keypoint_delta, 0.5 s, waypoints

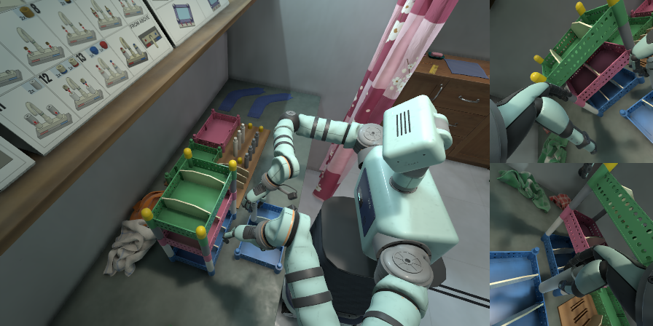R 56 736 423, 1 100 1, -95 1 -32, 17, tips 13 25 104, 20 54 105, 5 55 105. L 20 631 250, 0 100 0, 97 0 -26, 81, tips 13 10 103, 20 -89 104, 6 -90 105. Base. Camera 935, 2 76 65, 100 -3 0

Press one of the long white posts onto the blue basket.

R450510402485500494511499501t501514496i499494498m500494498 L500500499500500501500500501t500500500i500500500m500500500 B500500500
